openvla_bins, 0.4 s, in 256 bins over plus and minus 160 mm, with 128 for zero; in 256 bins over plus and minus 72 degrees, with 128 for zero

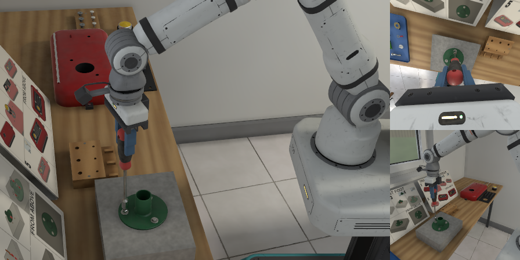R -147 29 1199, -9 78 62, -50 -57 65, 31. Base. Camera 1065, 7 -78 -63

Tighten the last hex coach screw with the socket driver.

127 127 129 135 59 72 0 128 128 128
